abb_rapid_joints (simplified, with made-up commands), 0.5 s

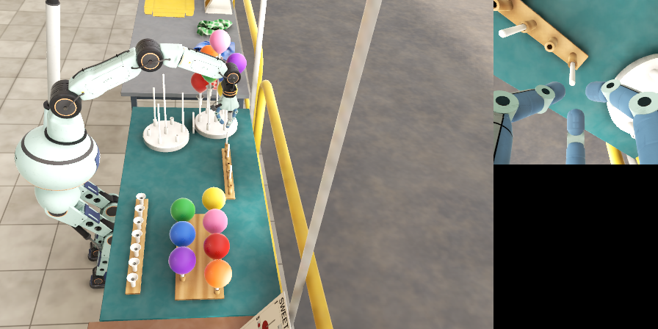R joints 2 47 57 1 68 -91, 631 -16 179, -1 1 -100, 2 100 0, 24, tips 0 -20 146, 17 10 147, -17 10 146. Torso joints 252. Base. Camera 143 -1703 1435, 26 72 -65, 96 -27 8
MoveAbsJ [1.5,47.3,56.9,0.6,67.5,-90.5], v10, fine, tool0;
g_MoveTo 23.8;
Set_thumb [0.0,-20.2,146.4];
Set_index [17.2,9.7,146.5];
Set_middle [-17.0,9.9,146.4];
Set_torso [252.4];
Set_base [0.0,0.0,0.0];

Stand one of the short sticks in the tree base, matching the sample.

MoveAbsJ [1.6,49.2,55.8,0.5,66.2,-90.5], v40, fine, tool0;
g_MoveTo 24.2;
Set_thumb [0.0,-20.3,146.4];
Set_index [17.5,10.6,146.5];
Set_middle [-17.1,10.0,146.3];
